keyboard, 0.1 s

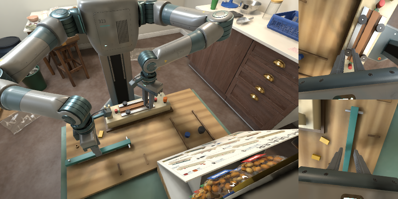R -219 610 281, 0 100 0, 36 0 -93, 39. L -3 590 510, 0 100 0, -78 0 62, 24. Base. Camera 688, 0 73 68, 100 0 0

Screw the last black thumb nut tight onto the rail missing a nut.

L> q7 z11
